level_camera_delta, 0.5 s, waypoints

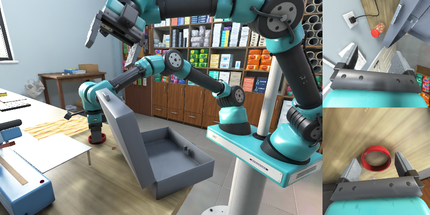R -284 339 662, 0 100 0, -42 0 91, 87. L -111 -6 395, -23 83 -50, 78 47 42, 85. Camera 370, 0 30 95, 100 -2 0

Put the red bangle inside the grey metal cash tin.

R502515499
